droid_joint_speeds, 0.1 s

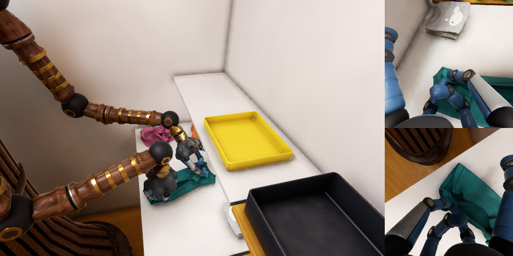R joints 14 -5 -26 103 5 -98 5, 487 -101 844, -2 13 -99, 99 14 0, 2, tips 0 -7 177, 140 0 161, 1 14 180, 26 0 113. L joints 29 14 -56 82 34 -55 78, 695 -56 871, 38 -53 -76, -59 -77 25, 1, tips 0 7 177, 139 0 161, 0 -13 180, 26 0 113. Torso joints 577. Camera 395 -660 1615, 30 75 -59, 94 -35 3

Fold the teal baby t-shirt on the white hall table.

[-0.19, 0.07, -0.19, -0.07, -0.40, -0.05, 0.33, 1.00, 0.000, 0.000, 0.000, 0.000, 0.000, 0.000, 0.000, 0.000, 0.000, 0.000, 0.000, 0.000, 0.12, 0.03, 0.06, -0.11, 0.37, -0.10, -0.32, 1.00, 0.000, 0.000, 0.000, 0.000, 0.000, 0.000, 0.000, 0.000, 0.000, 0.000, 0.000, 0.000, 0.000]
